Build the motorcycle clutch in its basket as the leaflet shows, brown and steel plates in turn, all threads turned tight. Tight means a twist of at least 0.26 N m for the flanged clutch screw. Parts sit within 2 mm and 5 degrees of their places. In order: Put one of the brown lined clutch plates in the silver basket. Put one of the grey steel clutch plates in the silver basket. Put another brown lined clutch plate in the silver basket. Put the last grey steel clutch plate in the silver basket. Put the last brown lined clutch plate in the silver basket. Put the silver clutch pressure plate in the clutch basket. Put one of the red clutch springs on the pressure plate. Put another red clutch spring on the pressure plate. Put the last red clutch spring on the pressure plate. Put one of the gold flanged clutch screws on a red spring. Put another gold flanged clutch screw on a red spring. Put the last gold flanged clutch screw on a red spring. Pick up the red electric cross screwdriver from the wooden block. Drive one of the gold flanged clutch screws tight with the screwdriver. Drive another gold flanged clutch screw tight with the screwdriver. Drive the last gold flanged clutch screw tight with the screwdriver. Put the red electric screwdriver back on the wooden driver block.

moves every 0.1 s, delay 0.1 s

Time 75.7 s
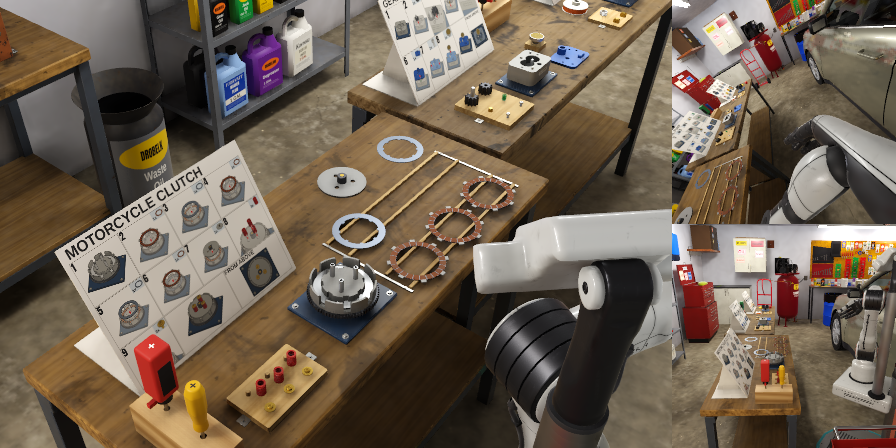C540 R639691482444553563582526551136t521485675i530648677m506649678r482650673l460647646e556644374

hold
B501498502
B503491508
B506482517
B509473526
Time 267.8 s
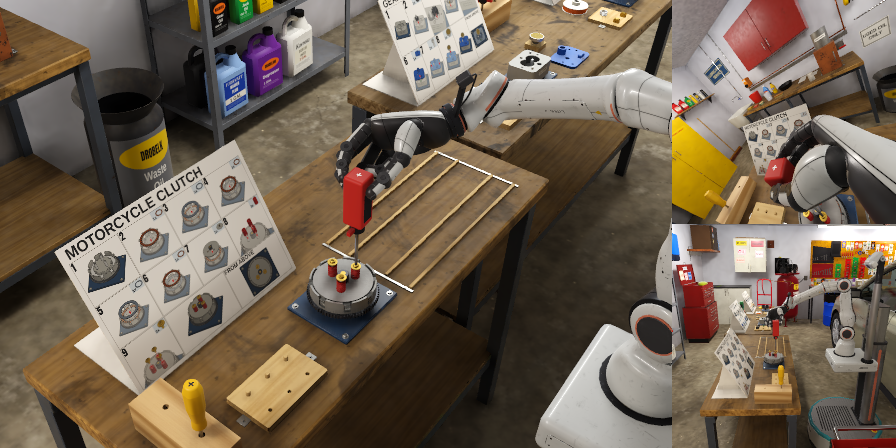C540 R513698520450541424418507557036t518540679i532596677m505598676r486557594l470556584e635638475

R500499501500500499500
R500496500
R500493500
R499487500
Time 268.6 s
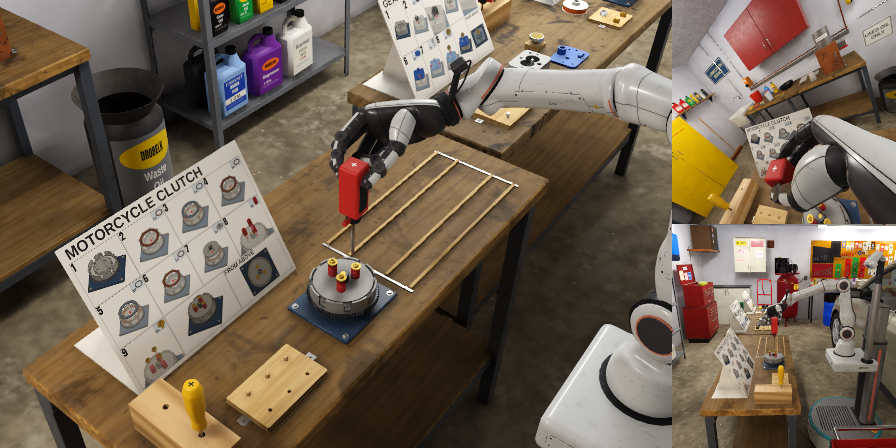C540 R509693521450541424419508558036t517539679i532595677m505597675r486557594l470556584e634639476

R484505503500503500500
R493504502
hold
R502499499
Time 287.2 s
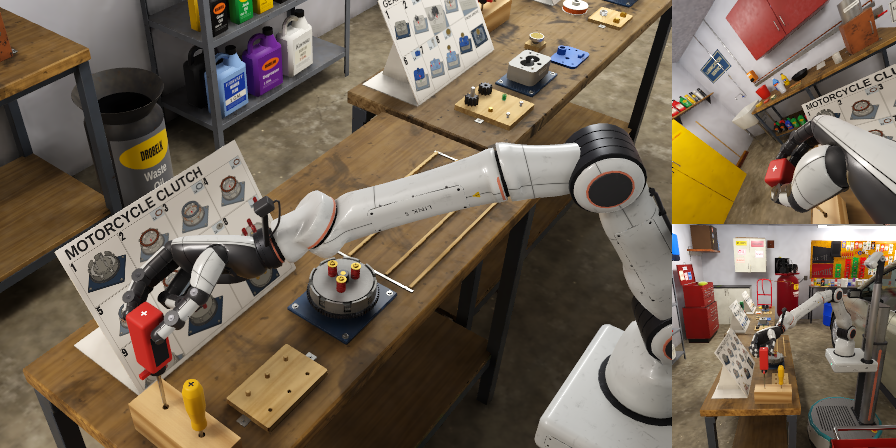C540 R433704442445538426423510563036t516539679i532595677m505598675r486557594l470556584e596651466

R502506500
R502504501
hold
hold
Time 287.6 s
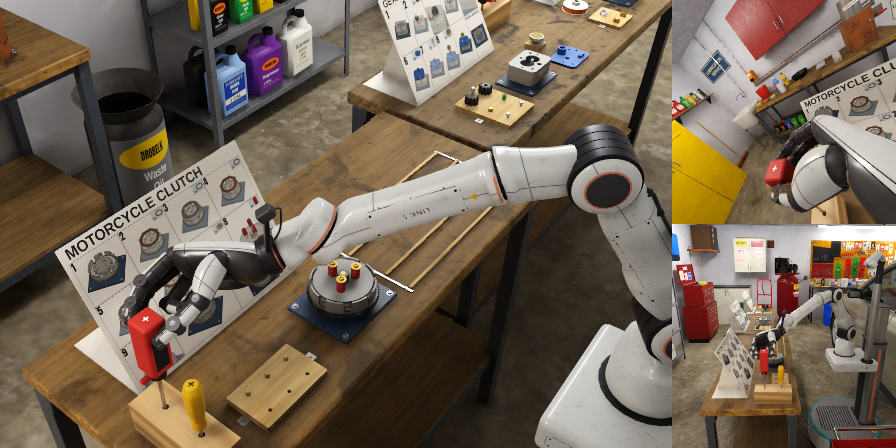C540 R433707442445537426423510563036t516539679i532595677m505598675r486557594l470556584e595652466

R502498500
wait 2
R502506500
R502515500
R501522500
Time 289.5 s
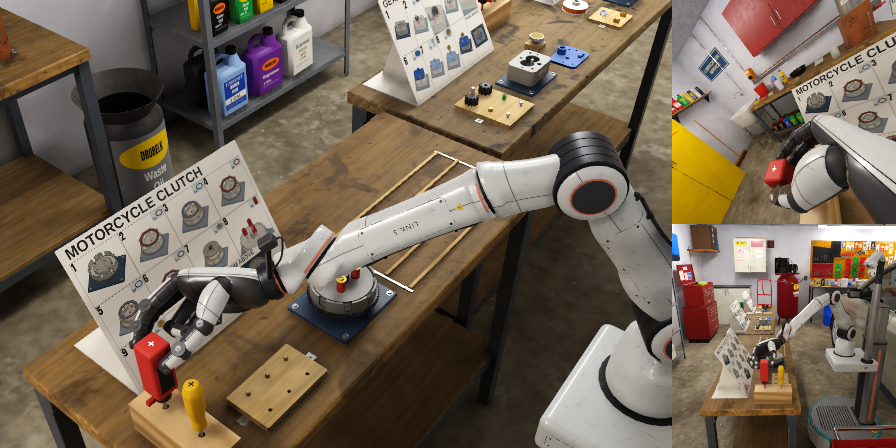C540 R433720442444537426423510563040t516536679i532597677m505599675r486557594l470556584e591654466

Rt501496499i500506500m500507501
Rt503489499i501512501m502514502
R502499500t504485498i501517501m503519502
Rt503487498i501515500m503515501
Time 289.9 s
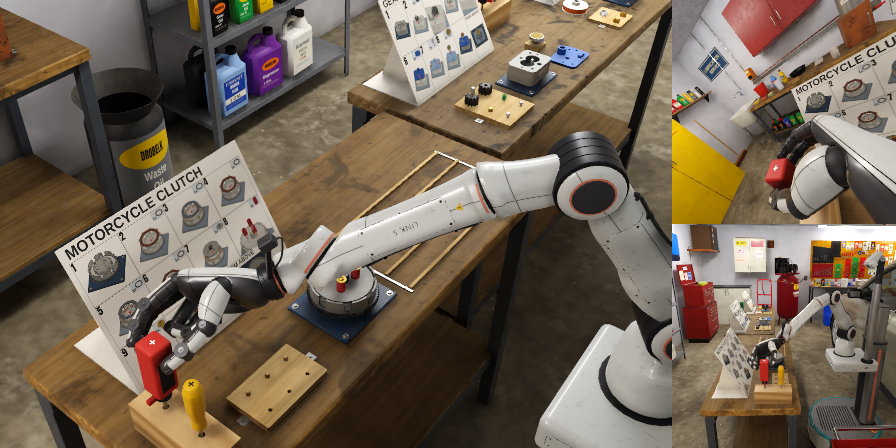C540 R433721442444537426423510563057t518529678i533606678m506610677r486557594l470556584e591655466

R503498501t502494499i501508500m502507500
R507495508i500501500m501501500
R513491515i500497500m501498500
R518487522i500496500m501496500
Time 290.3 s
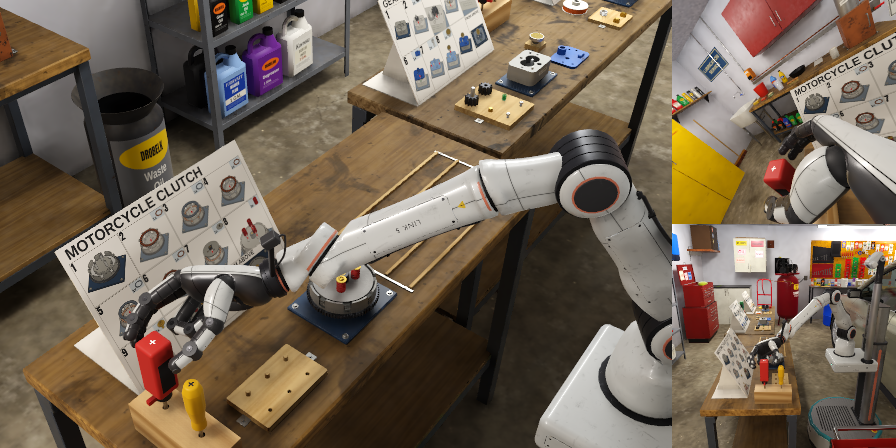C540 R434720444444537426423510563077t521520677i533616678m508620678r486557594l470556584e592654467

R520484525i500496500m501496500
R522479528m500495500
R523475528m500496500
R523472528m500497500
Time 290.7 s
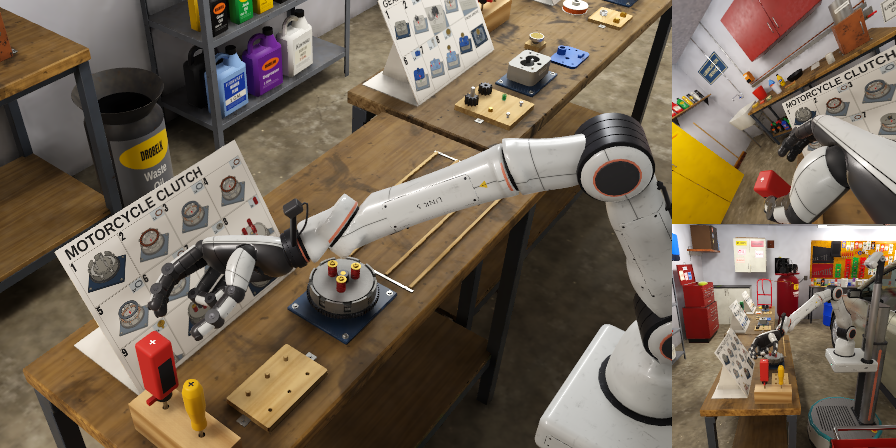C540 R441714453444537426423510563072t521520677i533612678m509616678r486557594l470556584e600649470

R521472526m500498500
R516477520
R511483513
R506491507
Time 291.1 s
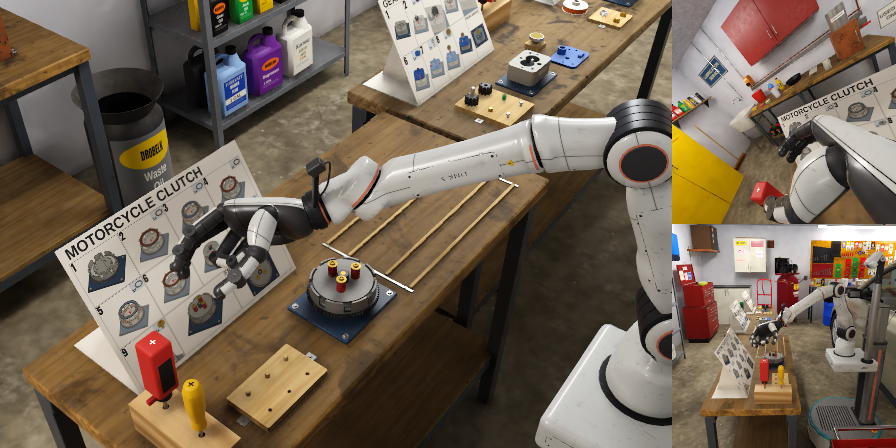C540 R450702465444537426423510563070t521520677i533612678m509612678r486557594l470556584e609645472

hold
hold
hold
R502498500
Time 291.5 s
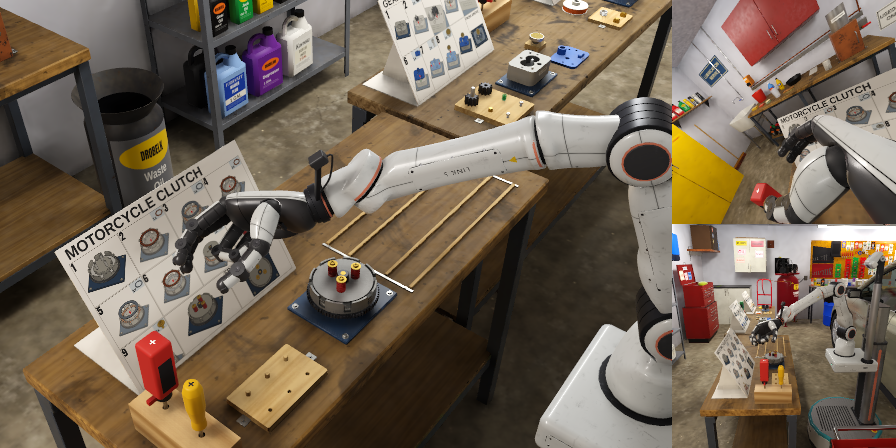C540 R451701466444537426423510563070t521520677i533612678m509612678r486557594l470556584e610644472

hold
hold
hold
hold
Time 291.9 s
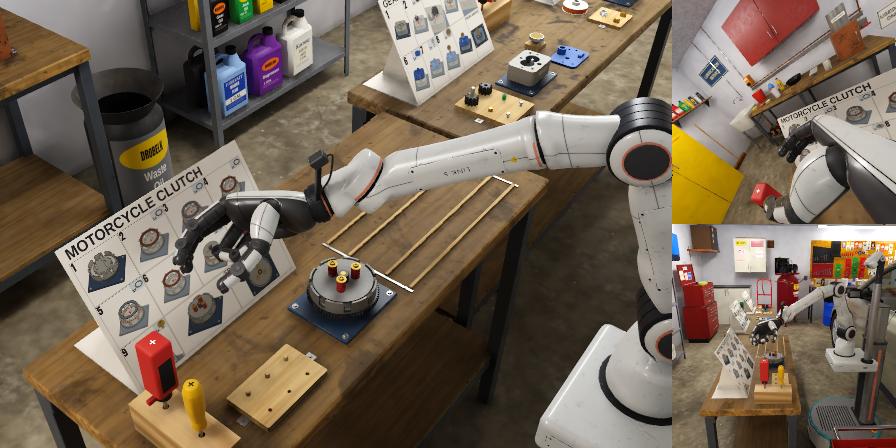C540 R451701466445537426423510563070t521520677i533612678m509612678r486557594l470556584e610644472

hold
hold
hold
hold
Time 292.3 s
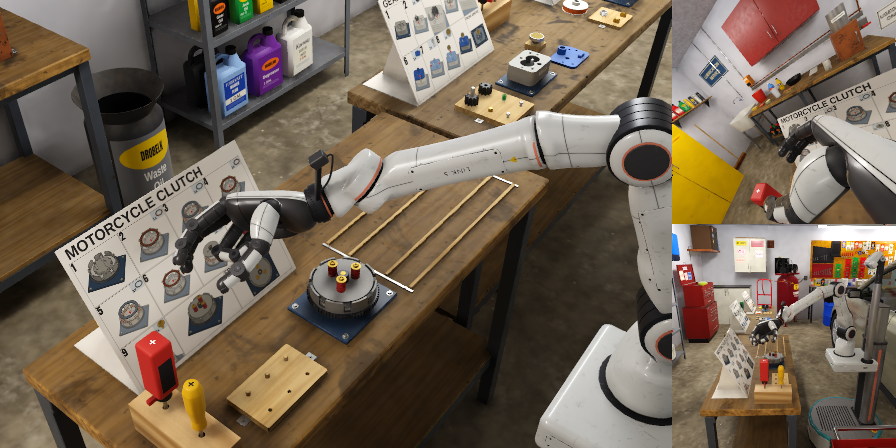C540 R451701466445537426423510563070t521520677i533612678m509612678r486557594l470556584e610644472

done
